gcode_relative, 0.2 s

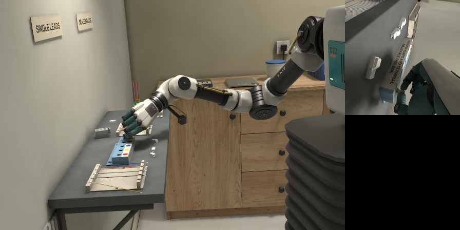R 596 -356 885, 83 -15 -53, 20 98 3, 0, tips 18 36 107, 19 56 108, 7 44 68, -10 41 60, -22 40 55. Base. Camera 599 781 1267, -14 -95 -28, -98 16 -7

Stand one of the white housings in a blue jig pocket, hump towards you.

G91 G1 X-0.2 Y-0.1 Z-0.8
